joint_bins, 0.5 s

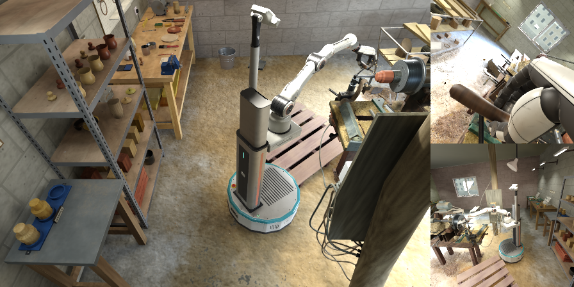R joints -10 54 43 -60 55 41, 955 38 271, 22 -20 -95, 86 -41 29, 26, tips 21 38 176, 30 86 178, 6 84 178, -17 80 172, -39 83 155. Torso joints 574. Base. Camera -965 -942 1387, 33 61 -72, 85 -53 -5

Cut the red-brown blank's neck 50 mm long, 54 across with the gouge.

128 128 128 128 128 128 20 128 128 128 128 128 128 128 128 128 128 128 128 128 128 128 128 128 128 128
